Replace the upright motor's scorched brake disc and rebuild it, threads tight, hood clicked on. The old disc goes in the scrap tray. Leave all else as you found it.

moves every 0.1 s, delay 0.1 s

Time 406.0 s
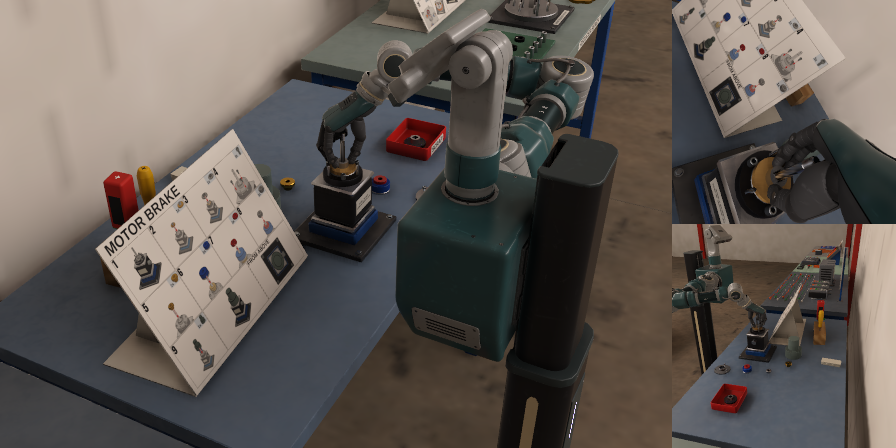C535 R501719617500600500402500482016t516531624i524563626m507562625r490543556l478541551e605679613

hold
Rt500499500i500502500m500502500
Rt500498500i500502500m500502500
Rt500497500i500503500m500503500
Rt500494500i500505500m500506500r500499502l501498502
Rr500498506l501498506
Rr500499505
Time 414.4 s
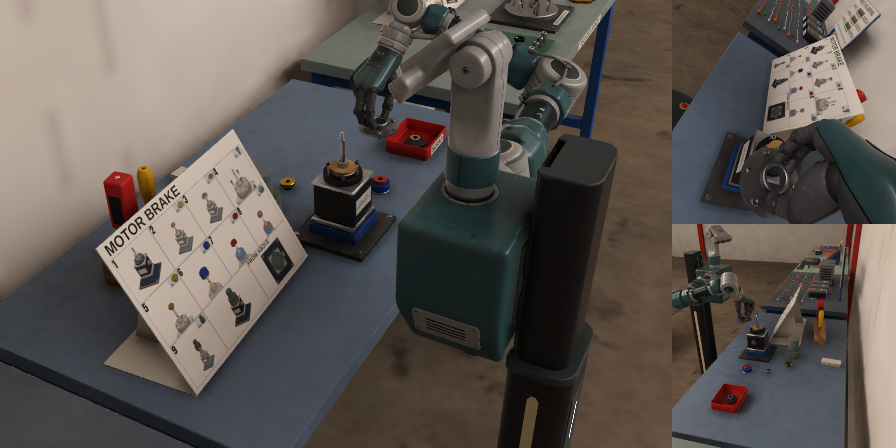C535 R517700627500600500433500426028t514524624i524569625m506566625r490543556l478542551e602680615

R460486475500487500500
R467498479500489500500e465502511
R477504485500493500500e479501506
R490504492500497500500e492500503
hold
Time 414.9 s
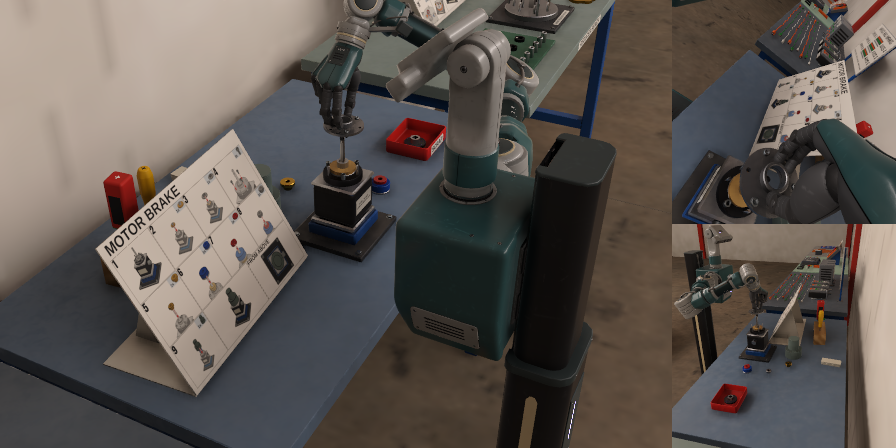C535 R500696617501600500447500415028t514524624i524569625m506566625r490543556l478542551e581682622

hold
hold
R500505498500497500500
R500512497500495500500
R500518498
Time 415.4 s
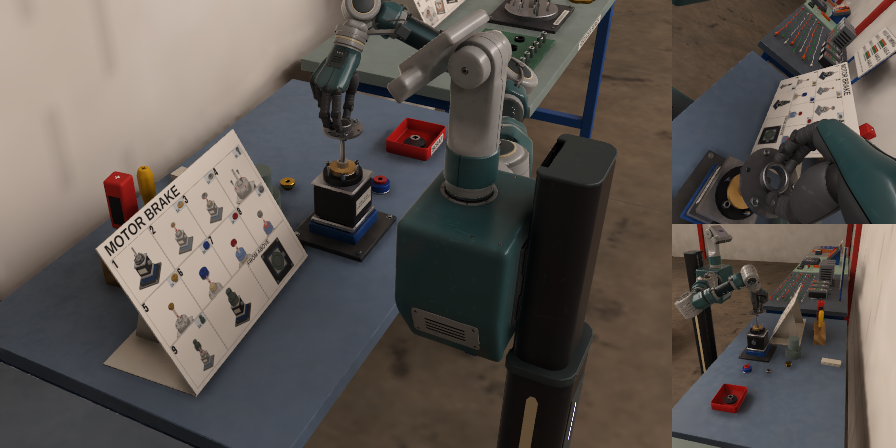C535 R500698617500600500450500414028t514524624i524569625m506566625r490543556l478542551e580683622

R500521499
R500523499
R500523498
R500519498
R501513498
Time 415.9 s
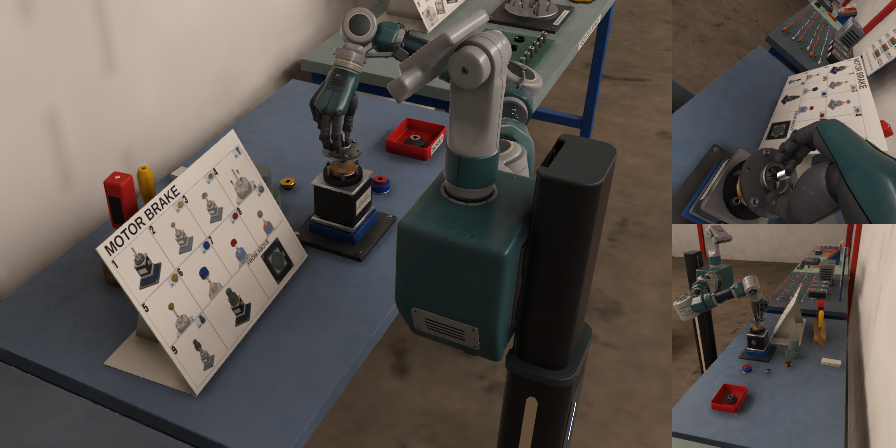C535 R500710617500600500451500413028t514524624i524569625m506566625r490543556l478542551e583685622

R501506499
hold
hold
hold
R500500498
R500502498500501500500
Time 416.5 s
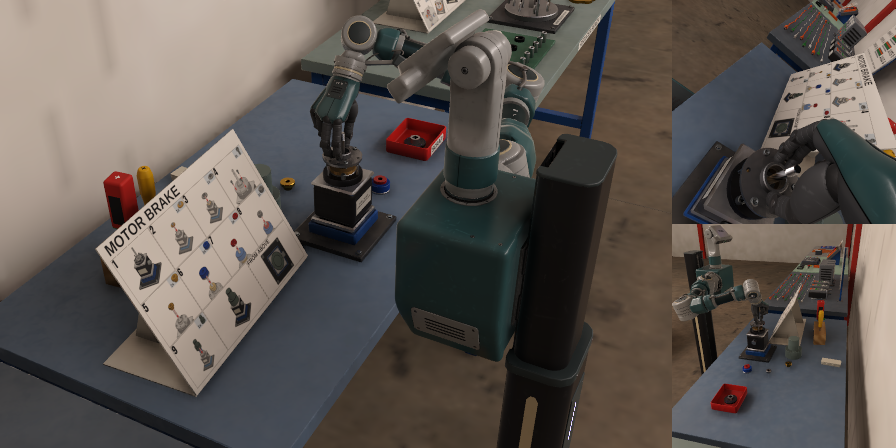C535 R500713617500600500451500413028t514524624i524569625m506566625r490543556l478542551e584685621

R500504498
R500504498
R500504498
R500504498
R500499499
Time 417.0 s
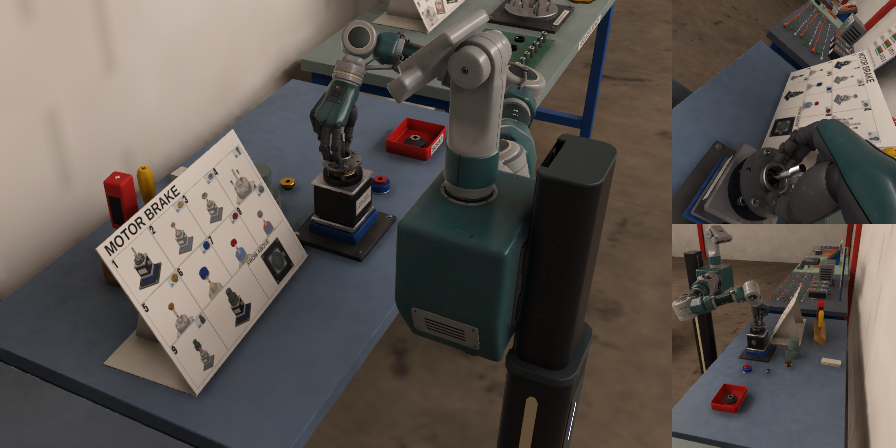C535 R500715616500600500450500413028t514524624i524569625m506566625r490543556l478542551e585685621

hold
R500499499
hold
hold
hold
R501498498
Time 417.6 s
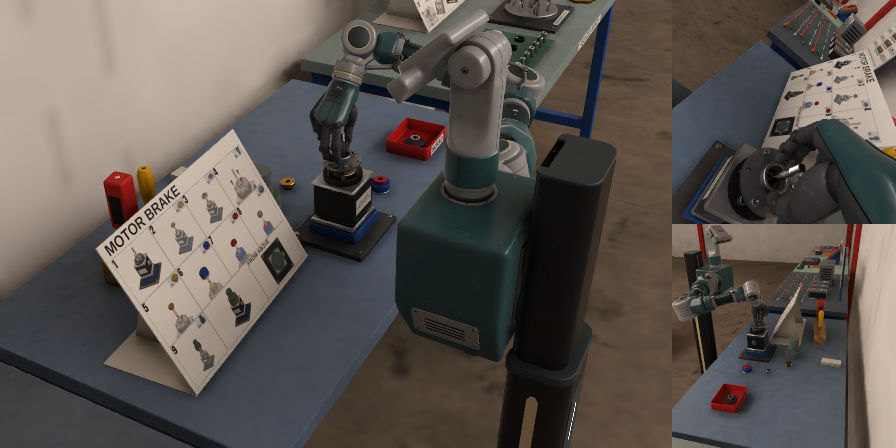C535 R500715616500600500450500413028t514524624i524569625m506566625r490543556l478542551e585686621

R501497498500501500500
R501497499500508500500t503518496i498489498
R501498499500514500500
R502499499500511500500
hold
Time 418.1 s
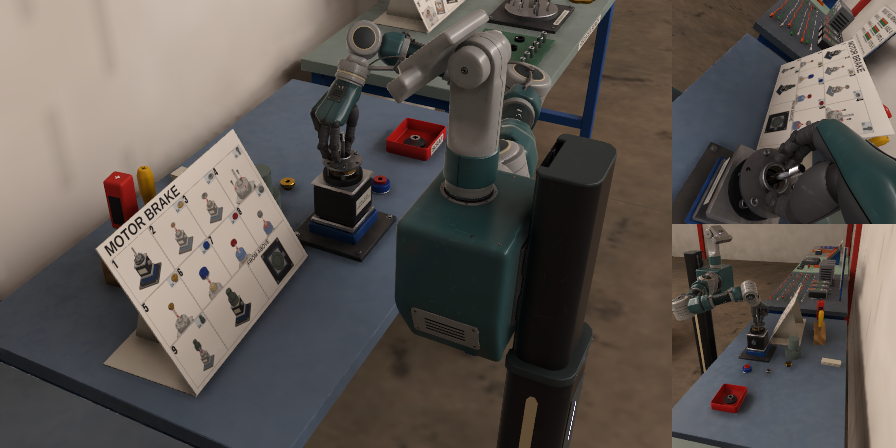C535 R500715617501600500440500420028t515524624i524569626m506566625r490543556l478542551e588685621

R500499498500501501500
hold
hold
hold
R500499499501499500500t501518495i498488496
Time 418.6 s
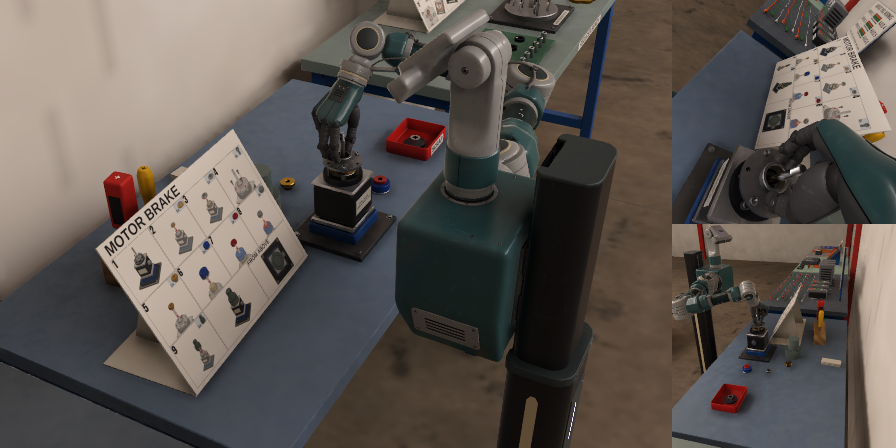C535 R500715616500600500438500421028t515524624i524569626m506566625r490543556l478542551e589684620

R500498500501498500500
R500498499500498500500
hold
hold
hold
R500505499
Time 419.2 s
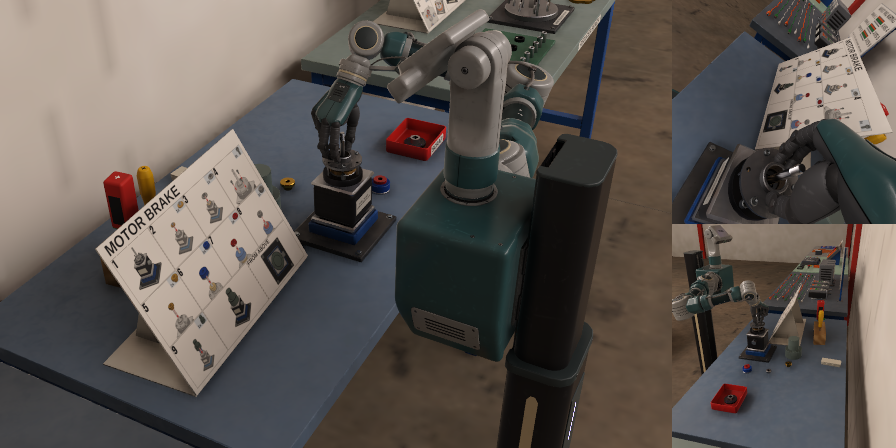C535 R500715617500600500440500420028t515524624i523569625m506565625r490543556l478542551e588685620

R500510499
R501508499
Rt500519496i499490498m500496499
R500506499
hold
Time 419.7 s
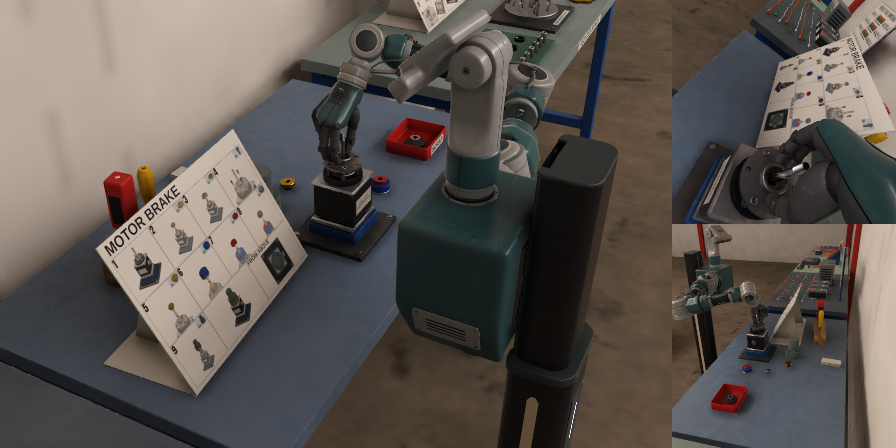C535 R500716617500600500440500420028t514524624i523568625m506565624r490543556l478542551e589685620

hold
hold
hold
R500491498
R501483497
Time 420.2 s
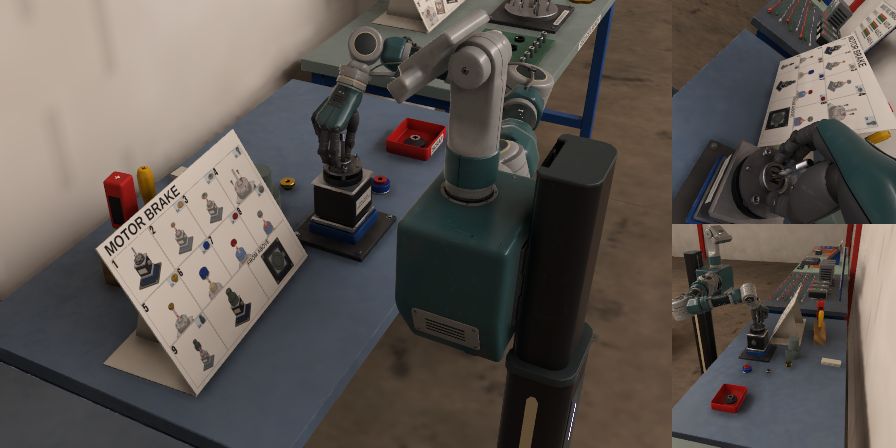C535 R500718617500600500440500420028t513525624i524569625m506566625r490543556l478542551e589685620

R500484498
R501493498t503512496i499493498m500493498
R500499498i500497500m500494499
Rt502490503i501506502m500505502r500498507l501498506
Rt502487504i502507503
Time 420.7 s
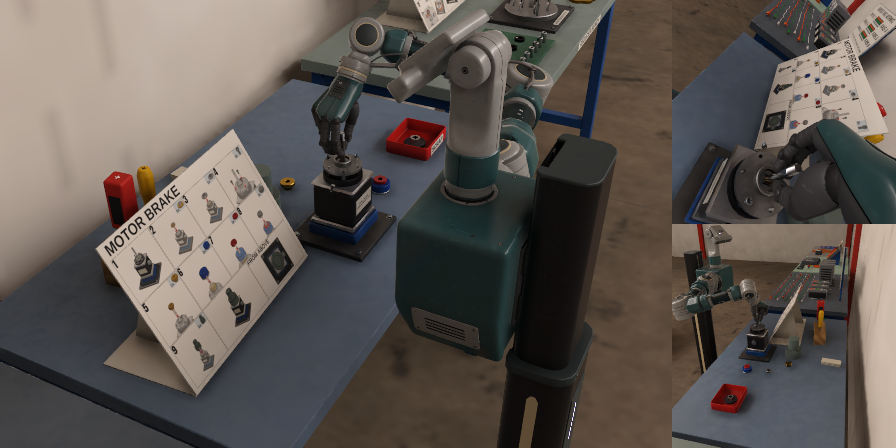C535 R500713617500600500440500420004t514539621i522558623m506557622r490543556l478542551e588685620

Rt502487503i501507502
Rt500496501i501502501m500502501
Rt500502500r500500502l500500502
Ri500499500
Rr500500502l500500502
